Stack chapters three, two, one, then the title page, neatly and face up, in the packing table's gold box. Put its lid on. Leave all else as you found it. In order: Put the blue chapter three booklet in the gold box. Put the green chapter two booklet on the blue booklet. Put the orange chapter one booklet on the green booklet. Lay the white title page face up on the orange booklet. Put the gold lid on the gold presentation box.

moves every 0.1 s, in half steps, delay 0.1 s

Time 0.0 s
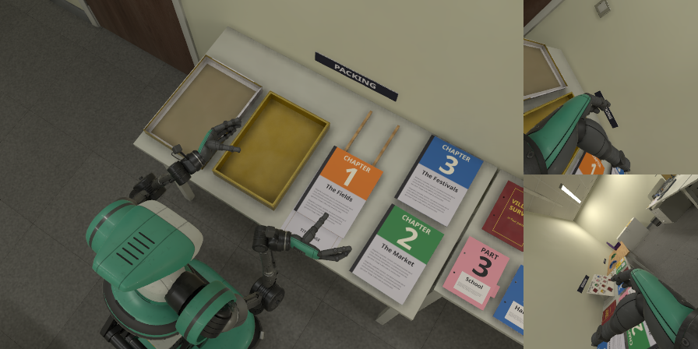C568 R526879355586499552552503414096t515488623i521606624m504606625r487607622l472604602e470959324 L450882439599490510508480402096t515512623i521394624m504394625r487393622l472396602e360954420

hold
R498492499e491496505 L498492499e512504484
R497478498501500498500e475484513 L497476498501500498500e533506455
R497460495e460468515 L495460496e543496429
R497448495e456454514 L495448496e546480422
R497440495e460444515 L497440498e548466423
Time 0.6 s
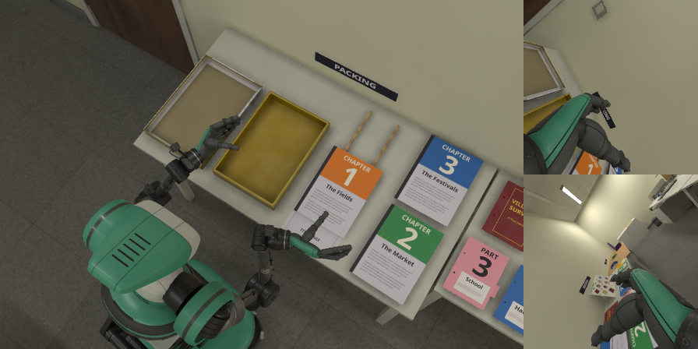C568 R526872354586498552552503415096t515488623i521606624m504606625r487607622l472604602e466955327 L449876438599489509507480402096t515512623i521394624m504394625r487393622l472396602e366954412

R498448499e465448509 L498448499e536462432
R500458503500500500500e468454498 L502460501e520462442
R500460503e471454495 L500462503e515460448
R500460500e472454496 L500462503e515458448
R500460500e471454498 L500462503e519456446
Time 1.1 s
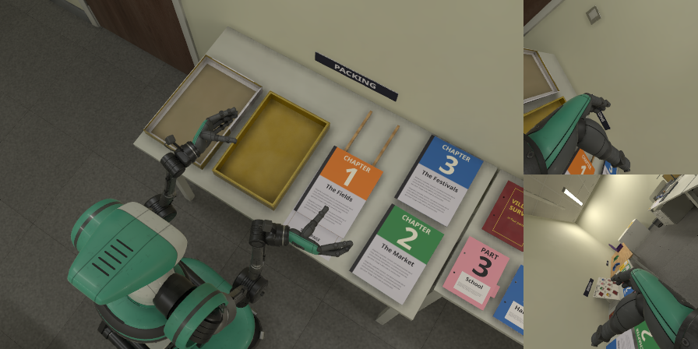C568 R525858354586498552552503415096t515488623i521606624m504606625r487607622l472604602e455939328 L449862438599489509507480402096t515512623i521394624m504394625r487393622l472396602e375942392

R502464501e470456499 L502464501e520456442
R503468502e467458497 L502470501499498502500e520456439
R502482504499500502500e464468494 L502484504e515462435
R502496504e473484499 L502496504e516480447
L502504501e514494473
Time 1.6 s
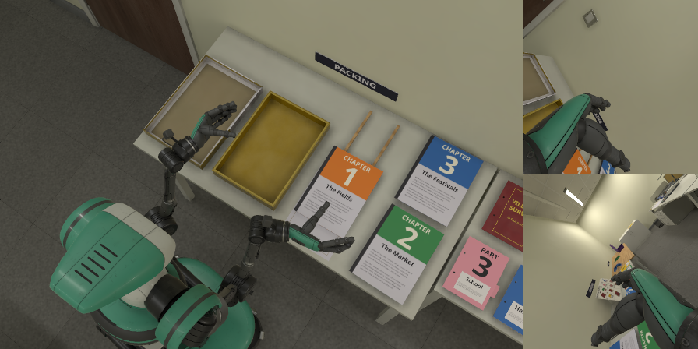C568 R526852355586499552552503415096t515488623i521606624m504606625r487607622l472604602e449930328 L450856439599490510508480402096t515512623i521394624m504394625r487393622l472396602e379932380

R502502501
hold
hold
Lt501500500i500499500
Lt524485503i501491496m500495499r500499500
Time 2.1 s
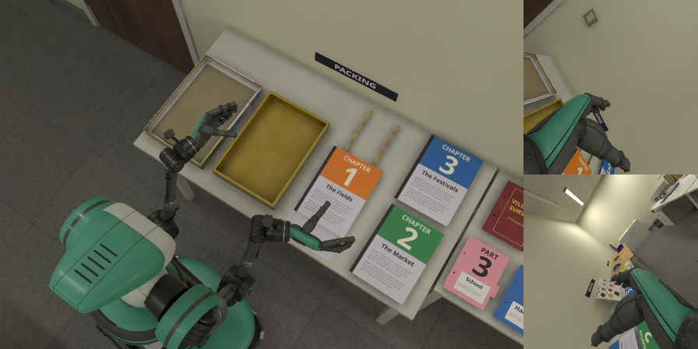C568 R526853355586499552552503414096t515488623i521606624m504606625r487607622l472604602e447930328 L450856439599490510508480402096t515512623i521394624m504394625r487393622l472396602e380932376

Lt552455494i502480490m500483497r499490497l499497498
Lt556427475i505465476m500470490r498479491l496495496
Lt527413457i505469475m500464481r496475486l491488490
Lt492429459i503484485m500473482r496476482l489482483
Lt479460476i501495494
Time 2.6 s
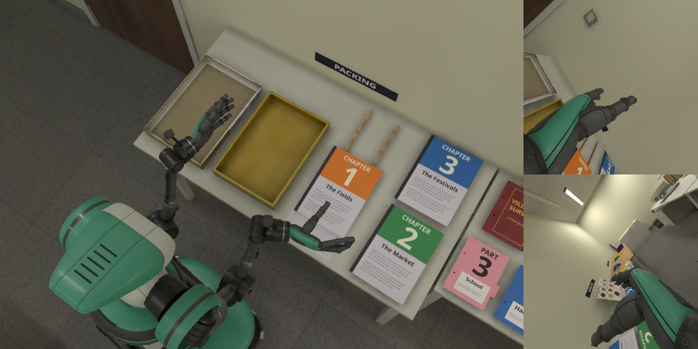C568 R526853355586499552552503414096t515488623i521606624m504606625r487607622l472604602e447930328 L450856439599490510508480402053t580425590i526359600m504356611r484368610l466389597e380932376

Lt483484492i500498497m501494494r499491491l496493492
Lt490494498i500499499l499497497
Rt501501500i500501500 Ll500498497
Rt524515503i501509496m500505499r500501500 Lr500499499
Rt552545494i502520490m500517497r499510496l499503498 Lt499499499i500499499l500500499
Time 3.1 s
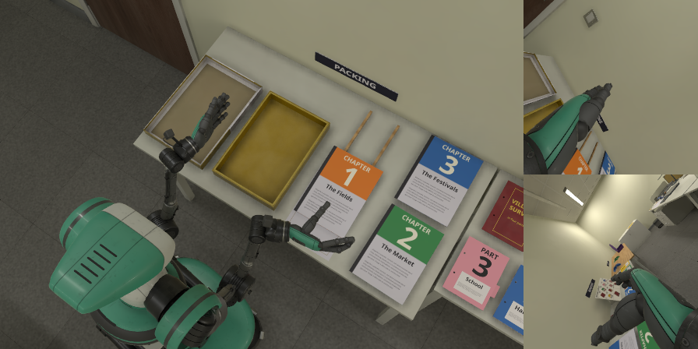C568 R526852355586499552552503414096t517489624i521606624m504607625r487607622l472604602e447930328 L450856439599490510508480402031t556397576i527356597m505346602r483356598l460377585e380932376

Rt556573475i505535476m500530490r498521491l496505496
Rt527586457i505531475m500536481r496525487l491512490
Rt492571459i503516485m501527482r496524483l489518483
Rt480540476i501505494m501513489
Rt484516492i500502497m500505494r499510490l496507492
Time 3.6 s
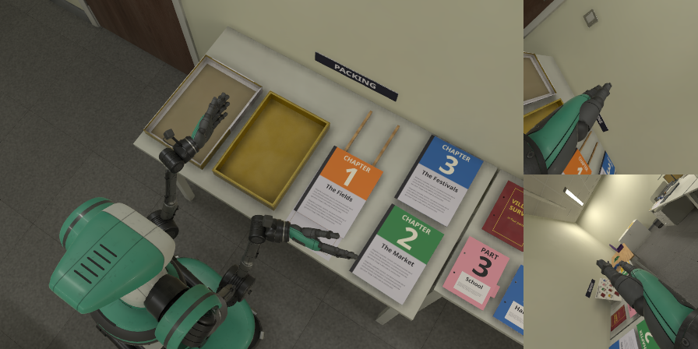C568 R526852355586499552552503414035t566597577i526643598m505651605r483640603l461620589e447930328 L450856439599490510508480402031t556396575i527355596m505346602r482355597l460378585e380932376

Rt489506498i500501499l499503496
Rt494504498
R502494501500500497500
R502488504502502491500i500501499
R504478508502504484500t500500499
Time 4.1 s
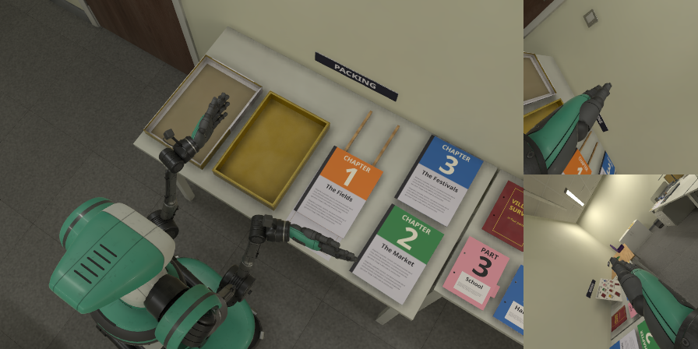C568 R526852355586498552552502414030t556604574i526644597m504653602r483645598l461621587e447930328 L450856439599490510508480402031t556396575i527355596m505346602r482355597l460378585e380932376

R507468513501504476500t501500500
R507456521500502467500t500500501e518500486
R504450531501500460500e521500483
R500446543499496453500t499500500e528500481
R493448558495490448500t497501500e533500475
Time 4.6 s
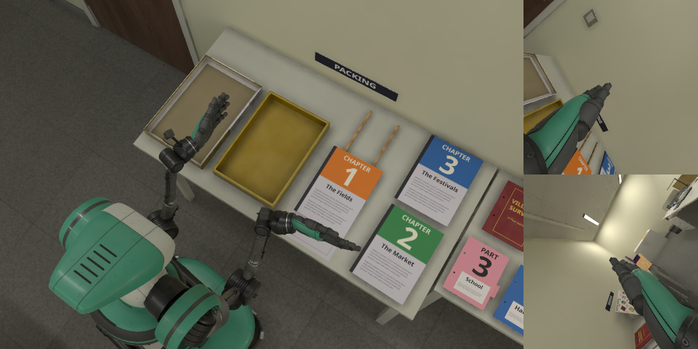C568 R528841361583474550549488413031t557603575i527645595m504653602r483645598l461622587e452930325 L450856439599490510508480402031t556396575i527355596m505346602r482355597l460378585e380932376

R488454574492482445500t496502500e536498470
R480464591486474443500t499501500e539494467 L500498500
R473484609479464443500t499500500e543494465
R470510626471454449500t501500500e543492465
R470538639462444458500t502499500e543486468
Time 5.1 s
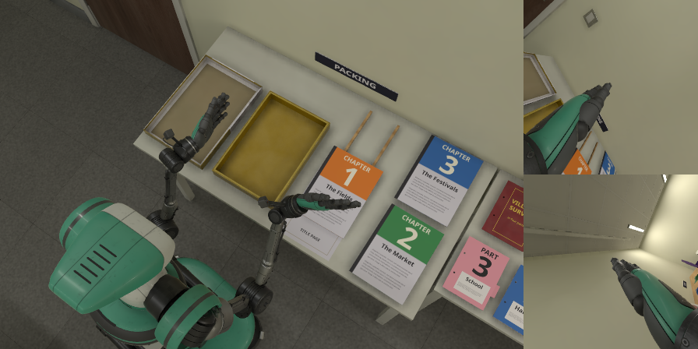C568 R521832389543449574554448433030t554604575i527645595m504653602r483645597l460622587e464928316 L450856439599490510508480402031t556396575i527355596m505346602r482355597l460378585e380932376

R468564645455436470500e542480472
R468592642447432487500t501500500e539478480
R467612637440430502500e534476489
R465626625436430516500e531472499
R468634609434436529500e528470509
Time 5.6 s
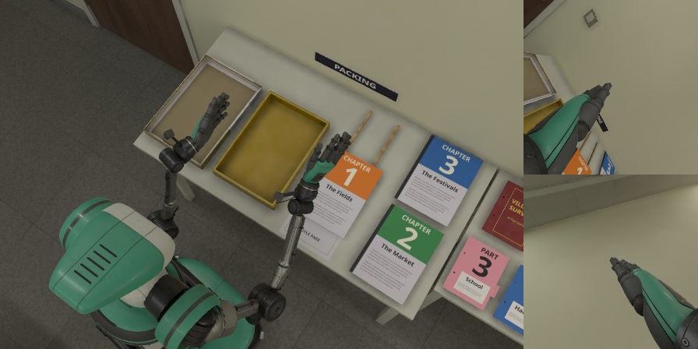C568 R511853423489483598568427495030t556604575i527645595m504653602r483645597l460622587e472923312 L450856439599490510508480402031t556396575i527355596m505346602r482355597l460378585e380932376

R473640593428446543500e524468518
R475636572425456551500e520466523
R481632551424470555500e519462525
R491626531424484555500e517462524
R501618511424498552500e517460524
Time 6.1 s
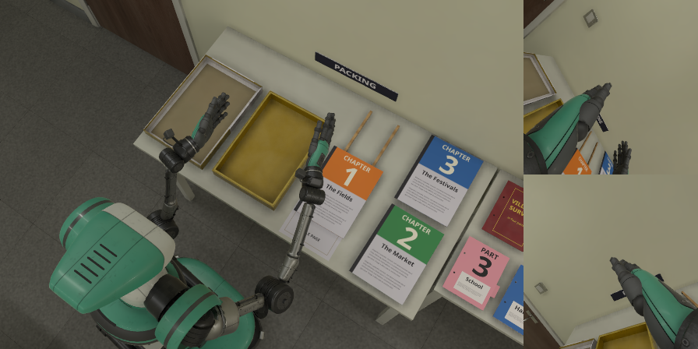C568 R503894443444529578579488561030t556604575i527645595m504653602r483645597l460622587e479913318 L450856439599490510508480402031t556396575i527355596m505346602r482355597l460378585e380932376

R512608494425508548500e517462521
R520596480428518543500e515464520
R526584470435524538500e512466517
R530570462441528530500
R529556459447530525500
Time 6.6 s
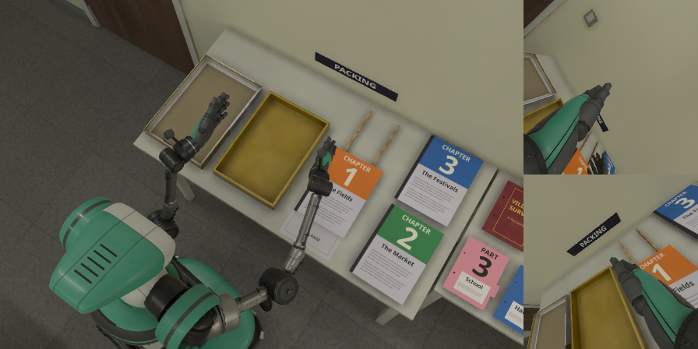C568 R507918439439547564578548539030t556604575i527645595m504653602r483645597l460622587e482906322 L450856439599490510508480402031t556396575i527355596m505346602r482355597l460378585e380932376

R526544460455530518500
R523532464463526514500
R521524470471522511500
R514516478479516507500
R508508486488508503500
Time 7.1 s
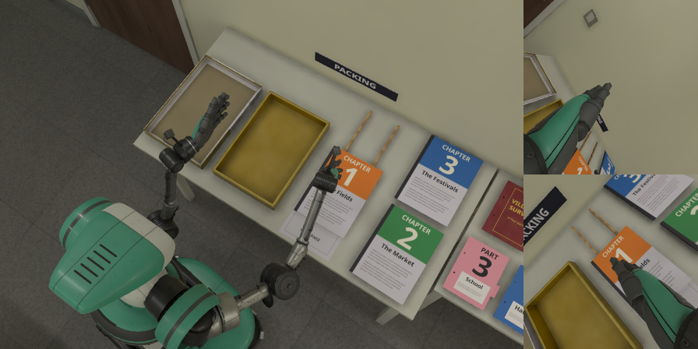C568 R513928429446559560574567500030t556604575i527645595m504653602r483645597l460622587e483900324 L450856439599490510508480402031t556396575i527355596m505346602r482355597l460378585e380932376

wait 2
R498500499500500500500
hold
L500500500
L507506501498502503500e497500508
L516518502495502506500e492502517
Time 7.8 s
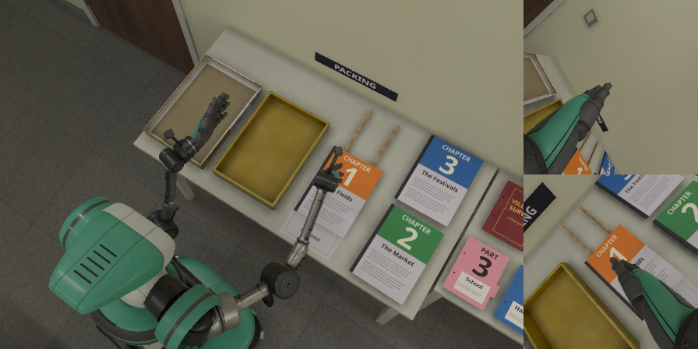C568 R514929428447561558573568496030t556604575i527645595m504653602r483645597l460622587e483899325 L450856439599490510508480402031t556396575i527355596m505346602r482355597l460378585e380932376

L531536506490502510500e483502532
L545554510486504515500e476500547
L557566512481506521500e470494561
L565578511479508524500e470486571
L568582510477508526500e475478574
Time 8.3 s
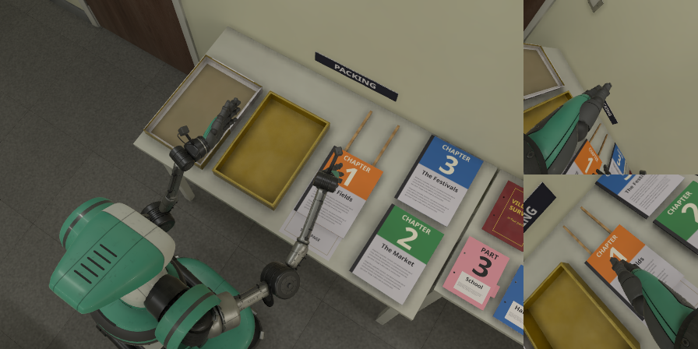C568 R514929428447561559573568496030t556604575i527645595m504653602r483645597l460622587e484899325 L459868440600502507508471405031t556396575i527355595m505346602r482355597l460378585e375932386

L567586509478508528500e482470572
L565584505478508528500e487462569
L563586504475508529500e494454563
L561586500475508529500e503448558
R500500500 L560584498477510530500e512444553
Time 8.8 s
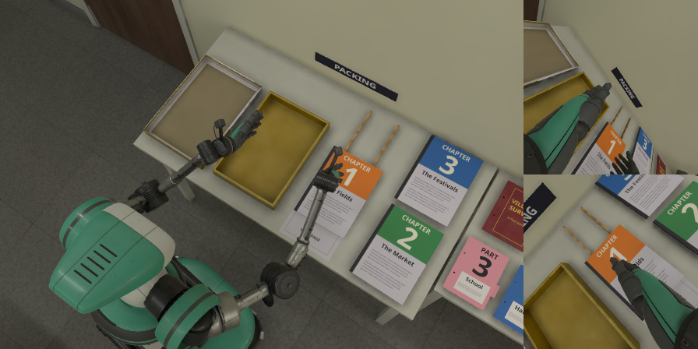C568 R514929428447561559573568496030t556604575i527645595m504653602r483645597l460622587e484899325 L477892443596527498511454412031t556396575i527355595m505346602r482355597l460378585e371923404

L556584496477510530500e520440546
L553582493474510530500e529438535
L549576490474508530500e543444513
L544572489475508529500
L541564486479508527500
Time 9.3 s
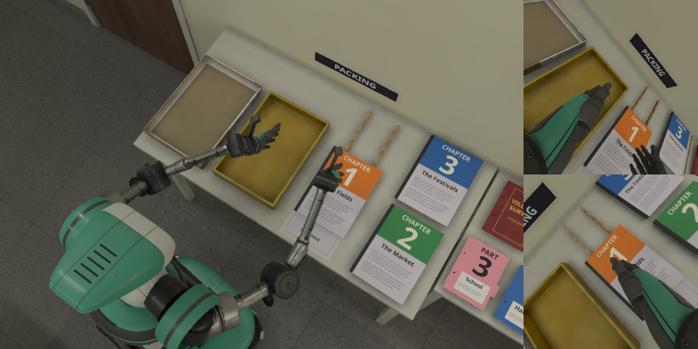C568 R514929428447561559573568496030t556604575i527645595m504653602r483645597l460622587e483899325 L491917442584551482522438425031t556396575i527355595m505346602r482355597l460378585e380907413

L535556487480508525500
L526540490485506519500
L515526494491504511500e526470493
L507512498496502505500e510482500
L501502498499500502500
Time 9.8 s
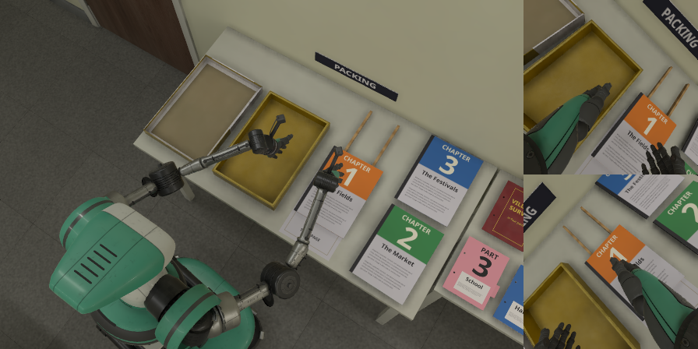C568 R514929428447561559573568496030t556604575i527645595m504653602r483645597l460622587e483899325 L497929439574561470529432432031t556396575i527355595m505346602r482355597l460378585e390899409

hold
L500498500
hold
hold
B501499500
B504494500
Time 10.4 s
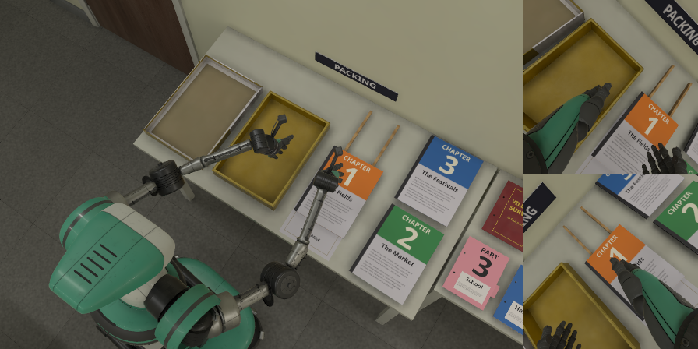C568 R514929428447561559573568496030t556604575i527645595m504653602r483645597l460622587e483899325 L498929439573561470529432433031t556396575i527355595m505346602r482355597l460378585e390898409

B508488501
B512480501
B517473501
B521467501
B525462502
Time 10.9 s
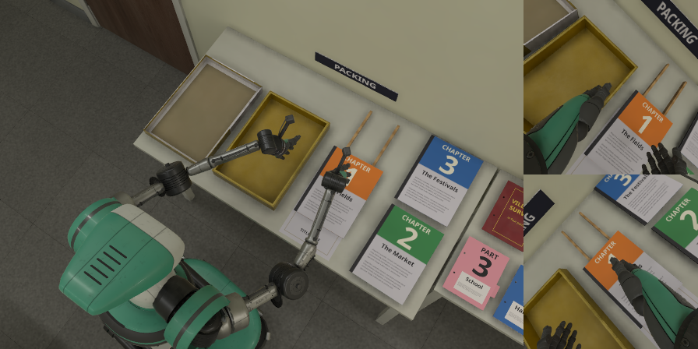C568 R525929426447561558573568496030t556604575i527645595m504653602r483645597l460622587e497899323 L508929438574561470529432433031t556396575i527355595m505346602r482355597l460378585e403899407

B528456502
B531451503
B533448503
B535445503
B537442502
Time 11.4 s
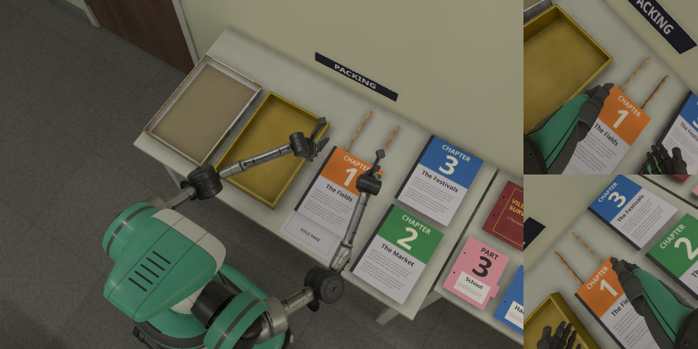C568 R550929424446561558573568497030t556604575i527645595m504653602r483645597l460622587e520899321 L533929436574561471530432433031t556396575i527355595m505346602r482355597l460378585e426899404

B538440503
B538440503
B538440503
B537441502
B536443503
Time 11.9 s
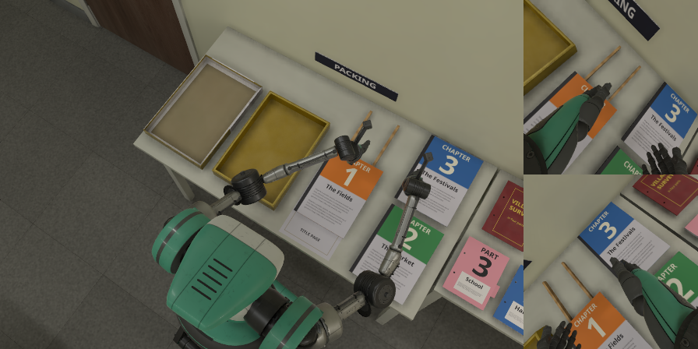C568 R586929421445561557573568498030t556604575i527645595m504653602r483645597l460622587e557899318 L569929432574561472530432433031t556396575i527355595m505346602r482355597l460378585e462899399

B534446503
B532450502
B529454502
B526459502
B523464502
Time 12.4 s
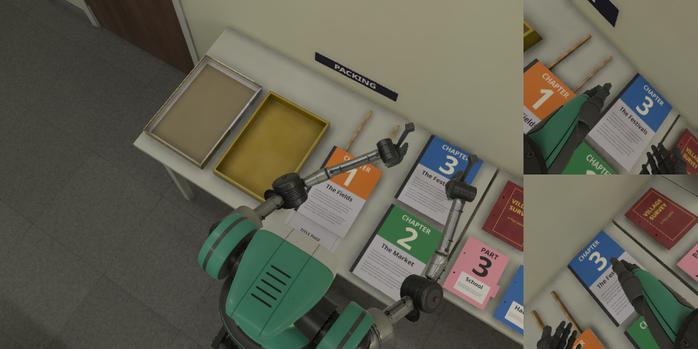C568 R620929418445561557573568498030t556604575i527645595m504653602r483645597l460622587e594899314 L603929429574561472531432434031t556396575i527355595m505346602r482355597l460378585e499898395

B519471501
B515477501
B510484501
B506491501
hold
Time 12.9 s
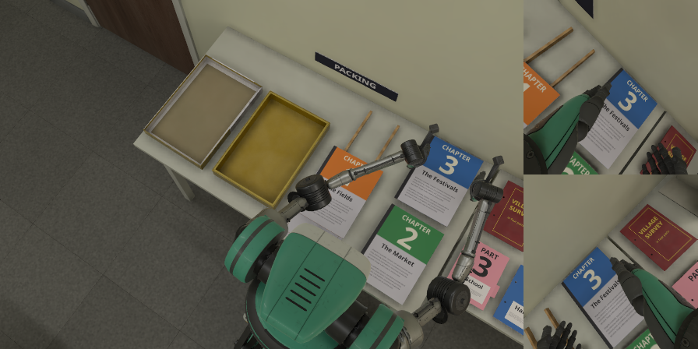C568 R634930417444561557573568499030t556604575i527645595m504653602r483645597l460622587e607899313 L617929428574561473532432434031t556396575i527355595m505346602r482355597l460378585e510898394

hold
hold
hold
hold
R500510503 L499510504
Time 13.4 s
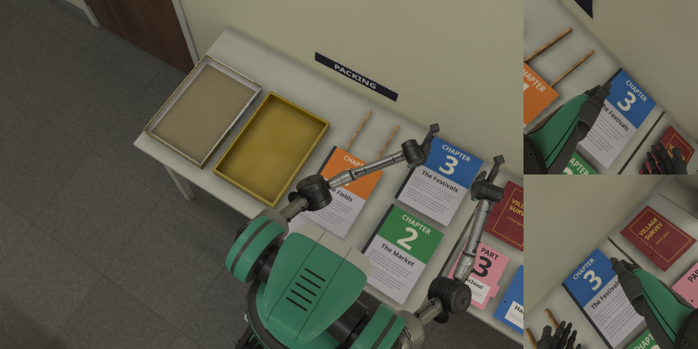C568 R634929417445561557573568499030t556604575i527645595m504653602r483645597l460622587e607899313 L617929428575561473531432434031t556396575i527355595m505346602r482355597l460378585e511899394

R495524506 L495522509
R491548511 L495544516
R492564514500498500500 L495562519500498500500
R493570512 L497570513
R495564506 L500564503e498506499
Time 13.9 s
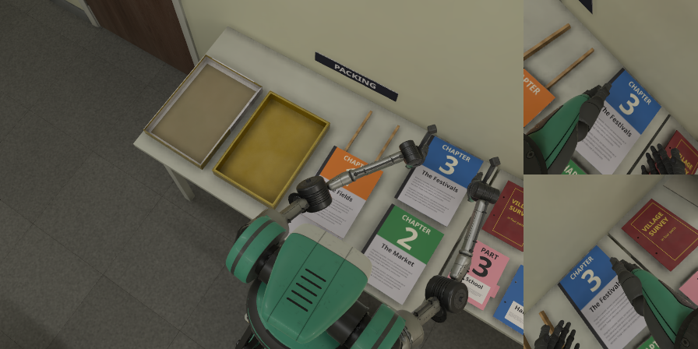C568 R633938419444561556573568499030t556604575i527645595m504653602r483645597l460622587e605901315 L617938431574561473532432434031t556396575i527355595m505346602r482355597l460378585e511900393

R496548502 L502546497
R498532499 L500528500
R496514502 L504514495
R492502504 L508504493
R488498509 L512500491e510486500
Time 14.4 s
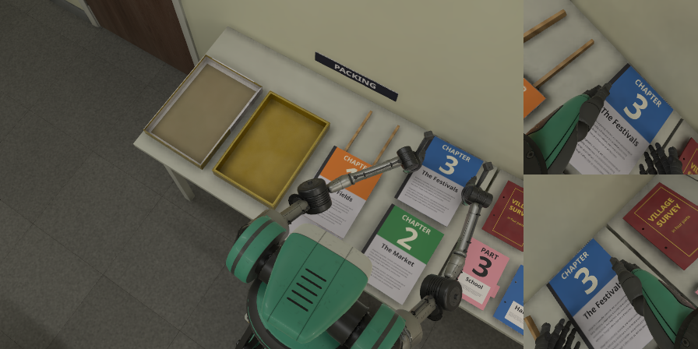C568 R632950420444561556573568499030t556604575i527645595m504653602r483645597l460622587e602904316 L617949431575561473532432434031t556396575i527355595m505346602r482355597l460378585e511902392

R485498509 L515498491e511482499
R485498509m500499502r500500499 L515498491m500502502e512484497
R487498507m501499502r500499501 L513498490m500503503e511488496
R489498507m501499502 Lm500504505
Rm501497504l499502497 L506496492m500504505r500504505
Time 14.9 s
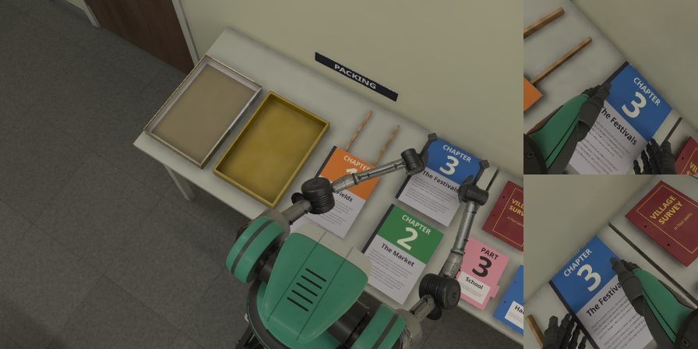C568 R630950422445562556574567498032t556604575i527645595m504657597r482648593l460622587e602905317 L620949430574562474533433434032t556396575i527355595m504343598r482352594l460378585e514898391

Rm501496506r500496505l500501498
Rm501495507r500495506l500502498 Lm500505507r501505506
R493496502m501492509r500495507 L505494494m500506507
R493486502m502492510r500494507 L507486495m501507508r501506506
R492472504m502492509r501493508l499501498 L508472493m501508508r501506507
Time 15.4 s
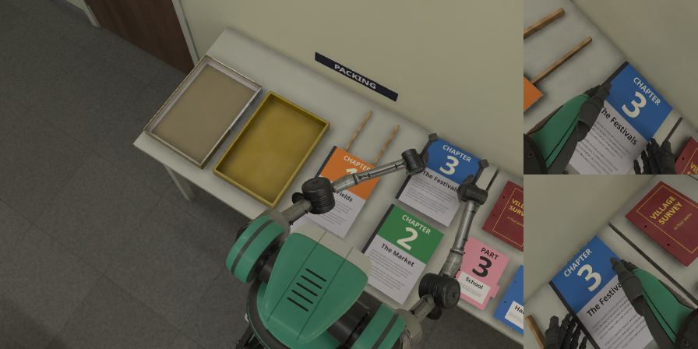C568 R630950422445562556574567498032t556604575i527645595m504657597r482648593l461623586e602904317 L619949430574562474534433434032t556396575i527355595m504343598r482353595l460378585e514898391

R489446504m502493508r501493508l499501498 L506444492r502506507e491480518
R482426506503500502500 L499424492498504496500m501508508
R455422513503502502500m502492509r501493508l500501499 L474420500498508496500m501507508r502507508
R425434518502506504500m502491509r501493507l500502498 L447432509498512496500m501507508
R399460525502510504500m502491510l500501498e490514503 L424458519497516495500r502507508
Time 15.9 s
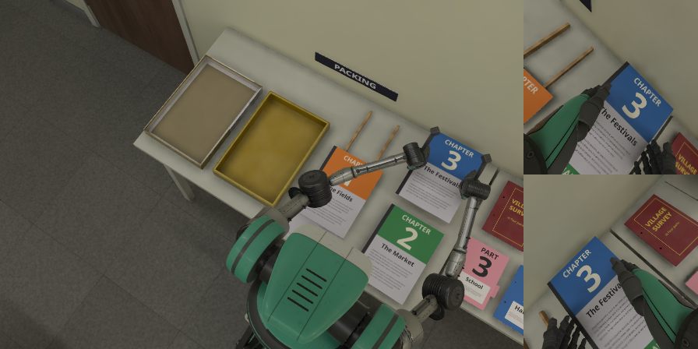C568 R628937422447563557575567496031t556604574i527645595m504656599r482647595l460622586e603902317 L617936431573563474533433433031t556396575i527355595m504345599r482354596l460378585e510895397

R385484530505512504500m502491509r501493507l500501498e481522508 L412482522497518495500m501507509
R377498531505512504500m502491509e472526513 L406496523497518495500m502508509r502508508
R377498531503512505500m503491510r501493508l500502498 L404496522497520495500m502509510
R378500529503512505500 L404500522497520495500r502508509
R380500530505512504500m503490511r502492508l500501498 L407500521497520495500
